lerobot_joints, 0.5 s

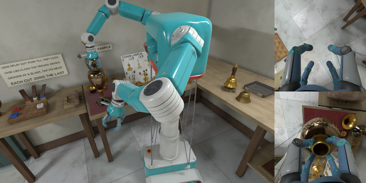R joints 111 44 -129 87 127 -51 155, 513 -228 316, 0 0 -100, -42 -91 0, 36, tips 0 -26 122, 29 0 123, 0 23 122, -21 0 122. L joints 49 68 -74 126 -135 69 14, 394 282 204, 34 -1 -94, 42 -90 16, 56, tips 0 35 123, 34 0 123, 0 -34 123, -34 0 123. Torso joints 598. Base. Camera 294 861 735, -6 -85 -53, -99 12 -9
{"right_j1.pos": 110.6, "right_j2.pos": 43.7, "right_j3.pos": -129.0, "right_j4.pos": 86.8, "right_j5.pos": 126.7, "right_j6.pos": -50.9, "right_j7.pos": 155.3, "right_grip.pos": 28, "right_thumb_x.pos": 0.0, "right_thumb_y.pos": -26.5, "right_thumb_z.pos": 121.8, "right_index_x.pos": 28.6, "right_index_y.pos": 0.0, "right_index_z.pos": 122.5, "right_middle_x.pos": 0.0, "right_middle_y.pos": 22.8, "right_middle_z.pos": 122.2, "right_ring_x.pos": -21.5, "right_ring_y.pos": 0.0, "right_ring_z.pos": 121.9, "left_j1.pos": 48.7, "left_j2.pos": 67.6, "left_j3.pos": -74.4, "left_j4.pos": 126.0, "left_j5.pos": -135.2, "left_j6.pos": 68.6, "left_j7.pos": 13.7, "left_grip.pos": 44, "left_thumb_x.pos": 0.0, "left_thumb_y.pos": 35.0, "left_thumb_z.pos": 122.9, "left_index_x.pos": 34.3, "left_index_y.pos": 0.0, "left_index_z.pos": 123.3, "left_middle_x.pos": 0.0, "left_middle_y.pos": -34.3, "left_middle_z.pos": 123.0, "left_ring_x.pos": -34.3, "left_ring_y.pos": 0.0, "left_ring_z.pos": 123.3, "t1.pos": 598.3, "forward.pos": 0.0, "left.pos": 0.0, "turn_left.pos": 0.0}

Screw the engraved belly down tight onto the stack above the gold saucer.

{"right_j1.pos": 110.4, "right_j2.pos": 43.9, "right_j3.pos": -128.1, "right_j4.pos": 86.6, "right_j5.pos": 126.2, "right_j6.pos": -51.8, "right_j7.pos": 152.4, "right_grip.pos": 31, "right_thumb_x.pos": 0.0, "right_thumb_y.pos": -29.2, "right_thumb_z.pos": 121.9, "right_index_x.pos": 30.8, "right_index_y.pos": 0.0, "right_index_z.pos": 122.8, "right_middle_x.pos": 0.0, "right_middle_y.pos": 24.9, "right_middle_z.pos": 122.6, "right_ring_x.pos": -23.4, "right_ring_y.pos": 0.0, "right_ring_z.pos": 122.1, "left_j1.pos": 48.6, "left_j2.pos": 67.7, "left_j3.pos": -74.4, "left_j4.pos": 125.9, "left_j5.pos": -135.3, "left_j6.pos": 68.5, "left_j7.pos": 13.7, "left_grip.pos": 44, "left_thumb_x.pos": 0.0, "left_thumb_y.pos": 35.1, "left_thumb_z.pos": 122.9, "left_index_x.pos": 34.2, "left_index_y.pos": 0.0, "left_index_z.pos": 123.4, "left_middle_x.pos": 0.0, "left_middle_y.pos": -33.9, "left_middle_z.pos": 123.3, "left_ring_x.pos": -34.2, "left_ring_y.pos": 0.0, "left_ring_z.pos": 123.4, "t1.pos": 598.3, "forward.pos": 0.0, "left.pos": 0.0, "turn_left.pos": 0.0}
